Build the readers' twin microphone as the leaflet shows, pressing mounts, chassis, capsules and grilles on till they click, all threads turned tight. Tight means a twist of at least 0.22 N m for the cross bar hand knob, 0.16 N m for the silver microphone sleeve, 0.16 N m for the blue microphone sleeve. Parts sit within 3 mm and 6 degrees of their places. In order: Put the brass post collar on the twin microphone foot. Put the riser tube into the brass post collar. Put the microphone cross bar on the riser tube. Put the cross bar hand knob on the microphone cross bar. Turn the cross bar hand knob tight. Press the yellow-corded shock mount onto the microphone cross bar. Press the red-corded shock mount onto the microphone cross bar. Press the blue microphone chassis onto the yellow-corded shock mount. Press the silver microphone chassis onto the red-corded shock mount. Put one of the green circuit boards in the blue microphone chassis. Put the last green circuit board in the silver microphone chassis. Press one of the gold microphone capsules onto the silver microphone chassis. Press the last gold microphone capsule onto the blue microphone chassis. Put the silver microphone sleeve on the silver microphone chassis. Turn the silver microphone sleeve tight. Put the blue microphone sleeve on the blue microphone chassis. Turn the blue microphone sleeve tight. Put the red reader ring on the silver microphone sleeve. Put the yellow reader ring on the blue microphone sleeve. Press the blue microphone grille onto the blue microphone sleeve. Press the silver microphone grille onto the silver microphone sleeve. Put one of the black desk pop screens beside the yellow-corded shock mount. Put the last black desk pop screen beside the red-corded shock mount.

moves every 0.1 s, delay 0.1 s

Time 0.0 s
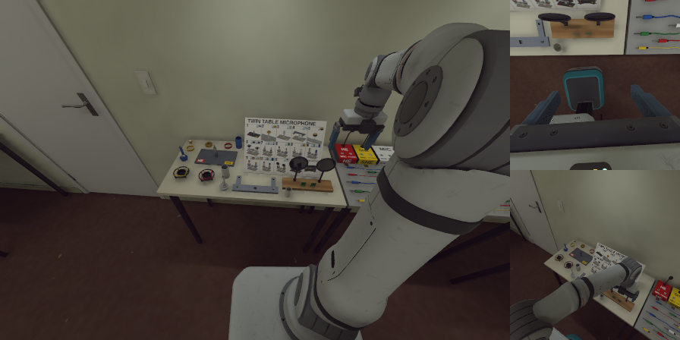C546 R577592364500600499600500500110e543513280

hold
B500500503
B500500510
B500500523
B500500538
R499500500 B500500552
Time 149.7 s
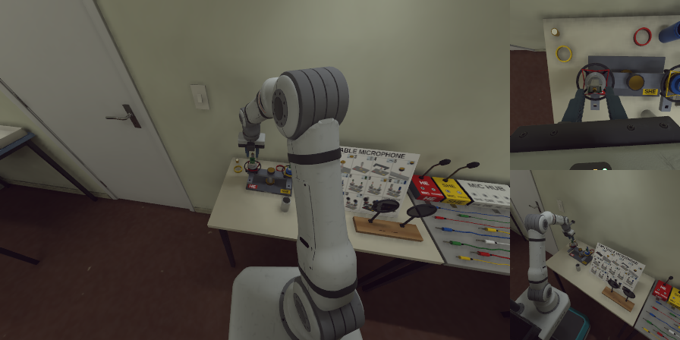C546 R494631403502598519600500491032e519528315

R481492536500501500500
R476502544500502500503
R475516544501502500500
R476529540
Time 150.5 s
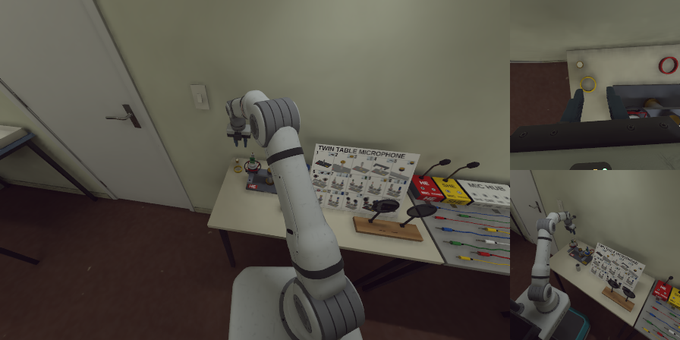C546 R478645431503598519599500488035e507555339

R486551520
R486549519501502500500
R489538515
R492527511
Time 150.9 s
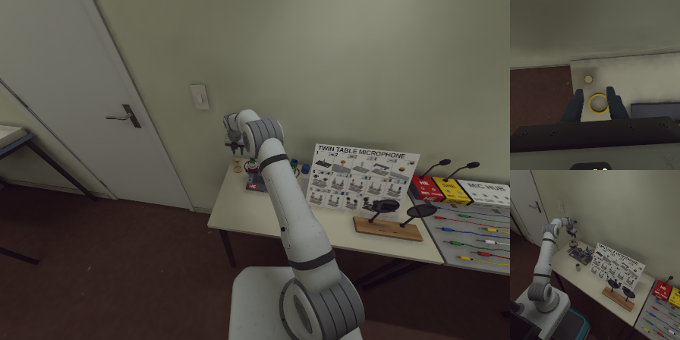C546 R472666438504598519599499485035e502573348

R496513506501500501500
R499505502
hold
hold
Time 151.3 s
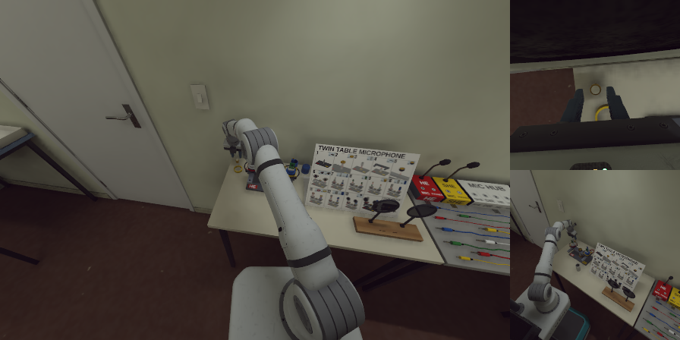C546 R470671441503598520599500485035e501577349

R500510500
R500520500
R500526500
R500522500
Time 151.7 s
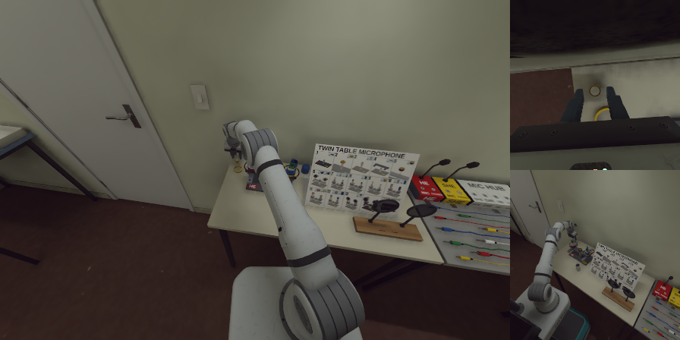C546 R470676441503598520599500485035e501580350

R500514499
R500505500
hold
R500499500500500500475
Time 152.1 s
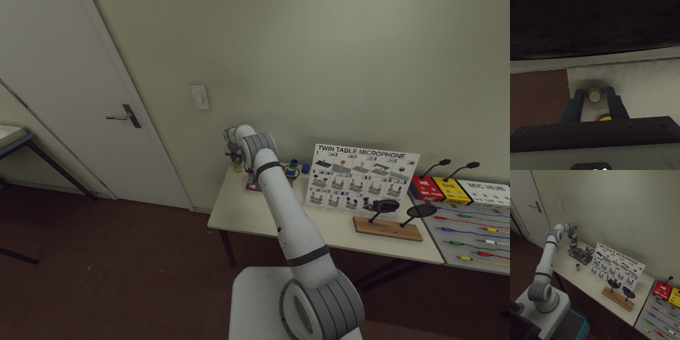C546 R470681441503598520599500485035e500582351

hold
hold
hold
hold
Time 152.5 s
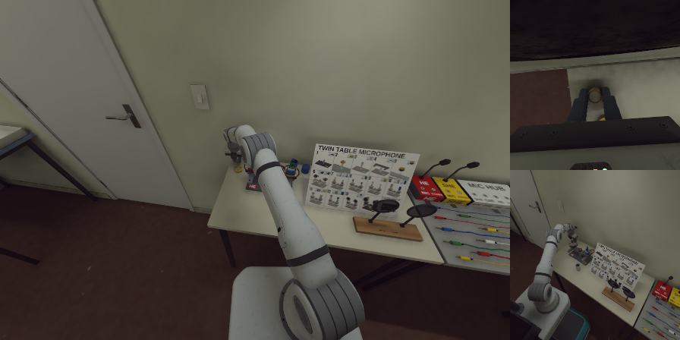C546 R470681441503598520599500485019e500582351

hold
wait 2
R501491499
R502479498
R504464493
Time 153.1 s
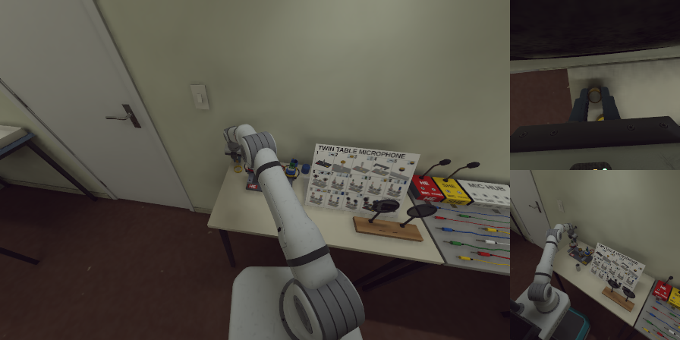C546 R471678440503598520599500485019e501580350

R507456488500499500500
R511451483
R514451479500499500500
R515452476500499500500
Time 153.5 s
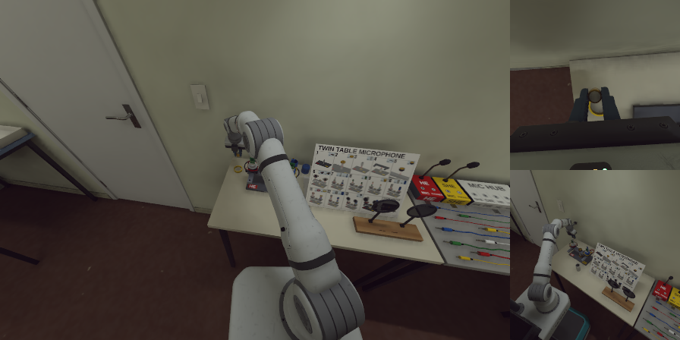C546 R475659434503598521599500486019e504562343

R515454474
R517455473499499499500
R518456472499498499500
R519458471
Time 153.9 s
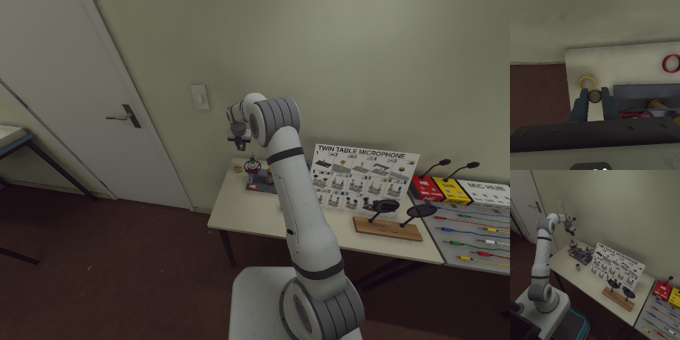C546 R482640424503598521599500488019e510544332

R520461469500499500500
R523467466500498500500
R524474464
R521484469499499500500
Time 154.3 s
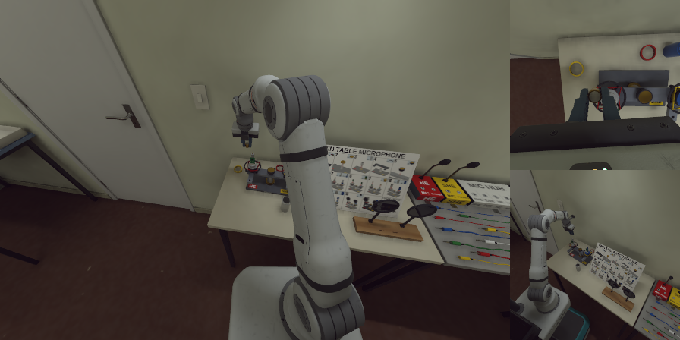C546 R491626410502598521600500490019e517530317

R516492477
R509498488
hold
hold
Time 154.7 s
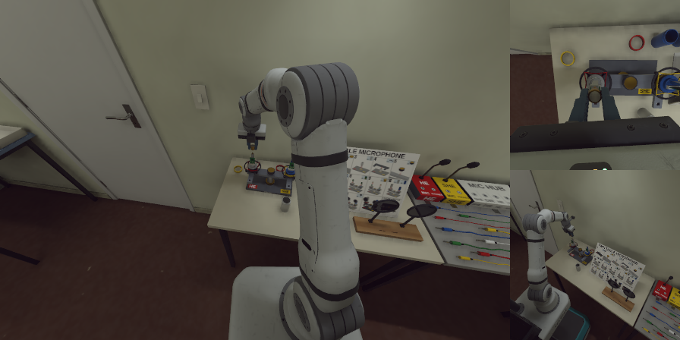C546 R495624404502598521600500490019e520526312

hold
hold
R500505500
R500510500
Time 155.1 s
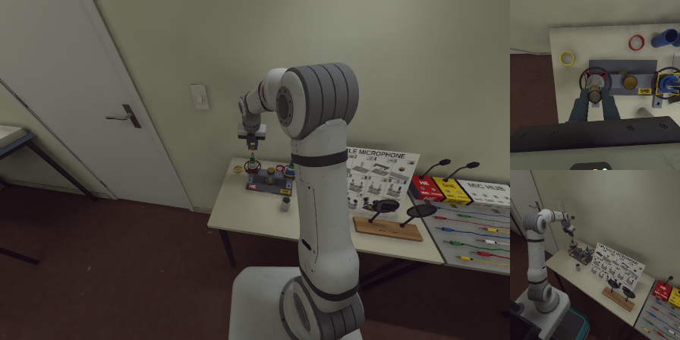C546 R495625404502598521600500490019e520526312

R500513500
R500512500499500500500
R500509500
R501505501
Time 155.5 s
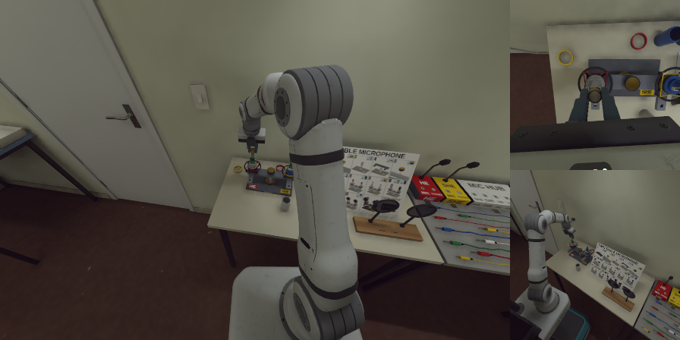C546 R495630404502598520600500490019e519528314

R501502502
R500501502
R498501501
R498502499
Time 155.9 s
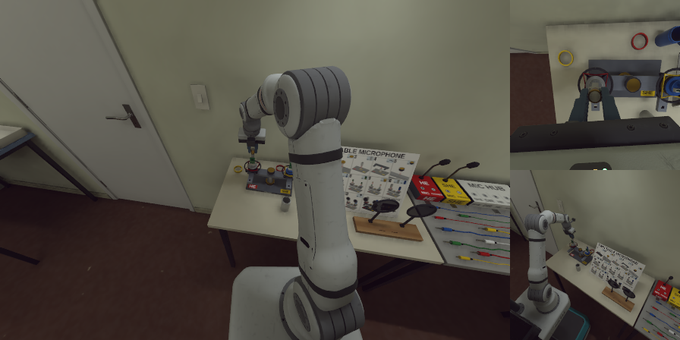C546 R495630405502598519600500490019e519528315

R499502498
R500502498
R501500499
R502500500
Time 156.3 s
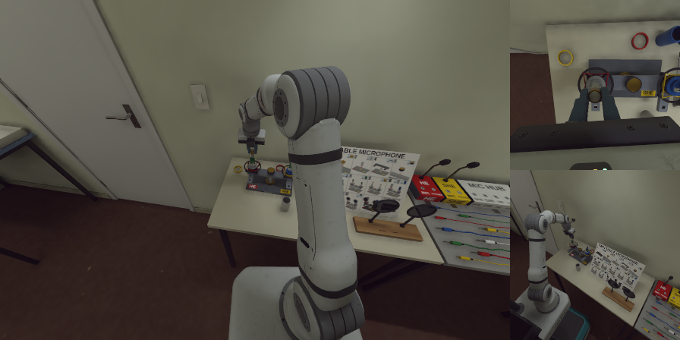C546 R495631404502598520600500491019e519528315

R501502501
R499503501
R499507501
R500510500
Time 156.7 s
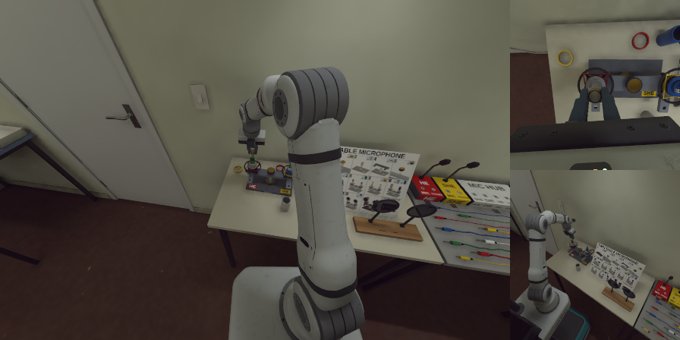C546 R495632405502598520600500490019e519529316

R500514499
R500518499
R500518499
hold
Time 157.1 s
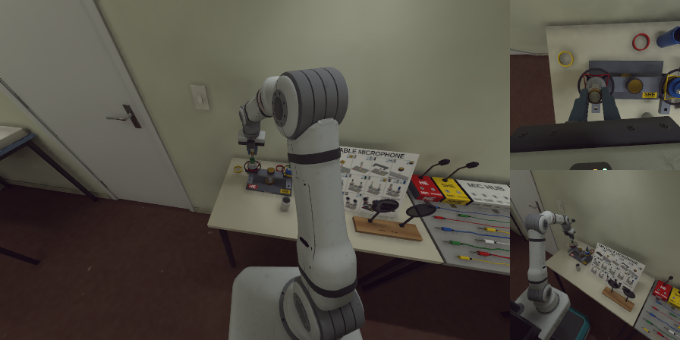C546 R495633405502598522600500491019e519529316

hold
R500515499
R500513499
R500506499
R500499499
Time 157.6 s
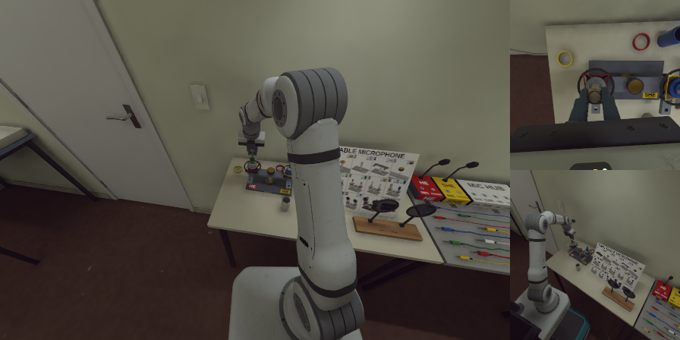C546 R495633405502598521600500491019e519529316

R500497499
hold
hold
R500497499500500500510
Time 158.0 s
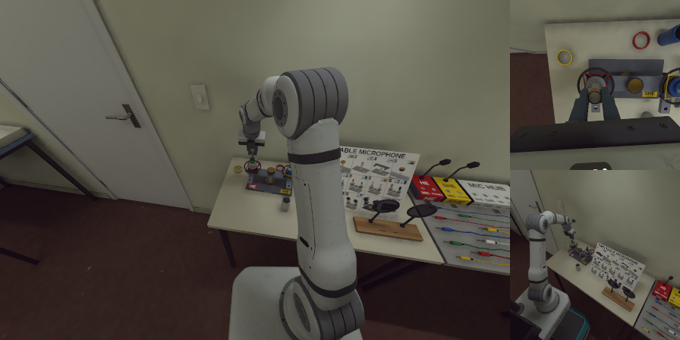C546 R495633404502598520600500491019e519529315

hold
hold
hold
hold
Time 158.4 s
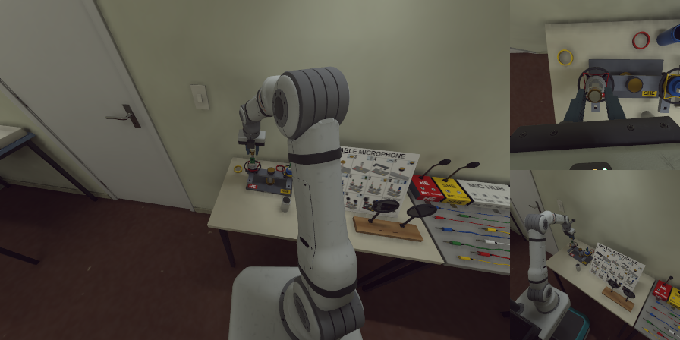C546 R495632404502598520600500491029e519529315

hold
hold
hold
R500496500e500496500
R500489500e500489500
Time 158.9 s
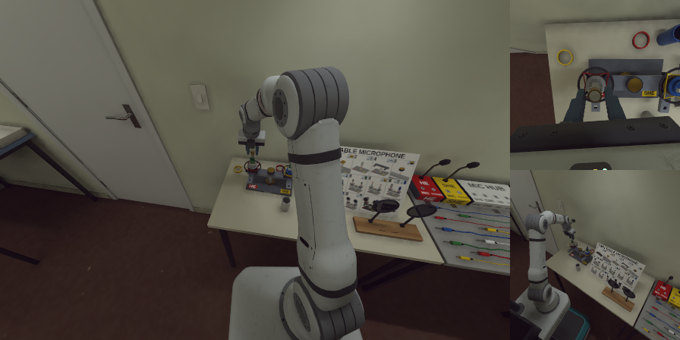C546 R495632404502598520600500491029e519529315

R500481500e500481500
R501475500e500477499
R500472500e501476498
R500475500e501477499
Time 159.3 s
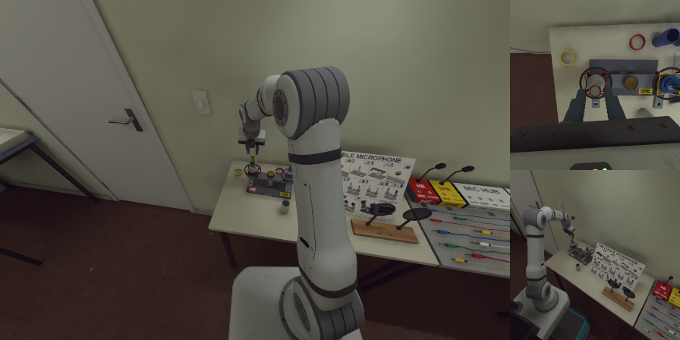C546 R495631404502598520600500490029e519528315

R500477500e500478500
R500479500e500478500
R500479500e500478500
R500479499e500478500
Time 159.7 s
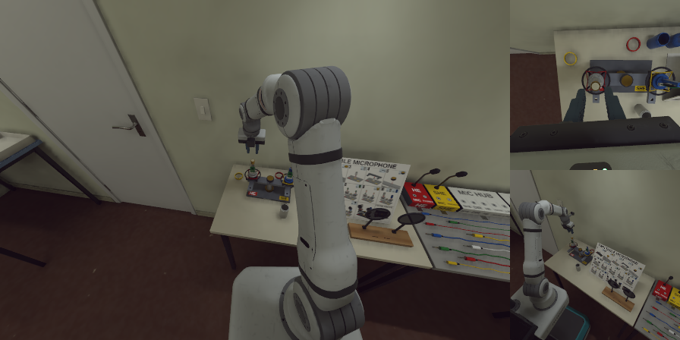C546 R495631404502598520600500491029e519528315

R500479500e500478500
R500480500e500478501
R500485500e499481502
Re500489502
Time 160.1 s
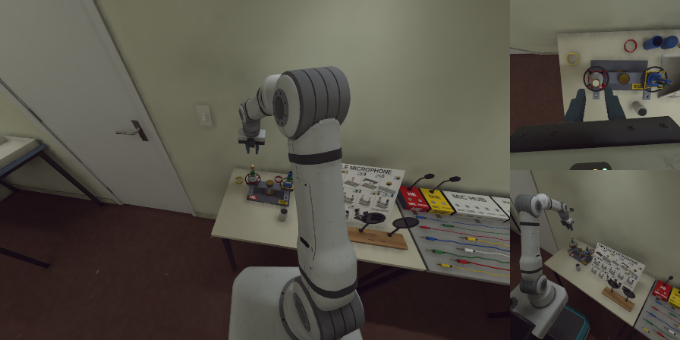C546 R495632404502598520600500491029e519529315

hold
hold
hold
hold
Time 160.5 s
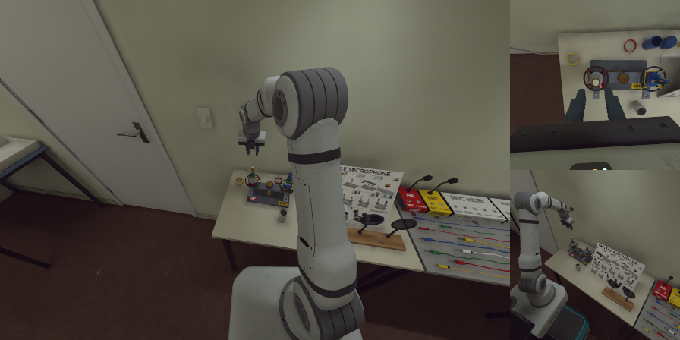C546 R495633404502598520600500491029e519529316

R508505502500503500504
R518512505499506500500
R530522509498509501500
R537528512497512501500
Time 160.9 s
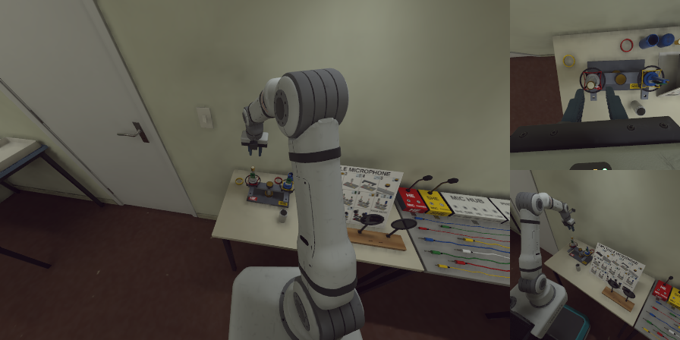C546 R501637406503598518599500483033e521531319

R542533513496514501500
R543533513497514501500
R544533512497514501500
R544533512497514501500
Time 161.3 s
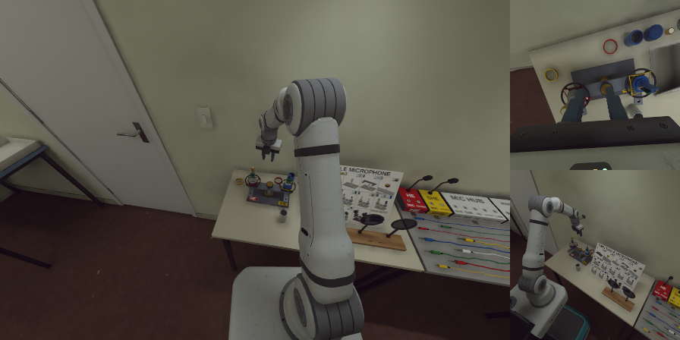C546 R519651412504599513593501464033e527538329

R544533512497514501500
R544533511497515501500
R544532510497515501500
R544532510498515502500
